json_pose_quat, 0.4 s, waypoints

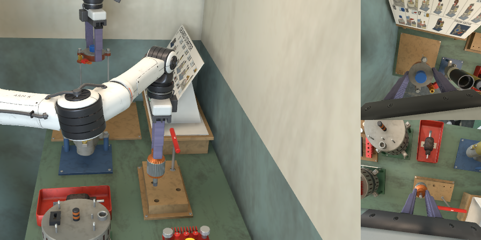R 502 -353 195, 0 -1 -100, 43 90 -1, 27. L 570 186 279, 0 0 -100, -9 -100 0, 75. Base. Camera -68 -1226 846, 52 71 -47, 82 -56 7
{"right": {"position": [0.502, -0.353, 0.195], "rotation": [0.001, -0.219, -0.976, 0.003], "gripper": 0.027}, "left": {"position": [0.570, 0.186, 0.279], "rotation": [0.001, -0.999, 0.045, 0.002], "gripper": 0.075}, "base": [0.000, 0.000, 0.000]}

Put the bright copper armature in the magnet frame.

{"right": {"position": [0.493, -0.295, 0.333], "rotation": [-0.002, -0.219, -0.976, 0.002], "gripper": 0.000}, "left": {"position": [0.569, 0.186, 0.279], "rotation": [0.000, -0.999, 0.045, 0.002], "gripper": 0.065}}
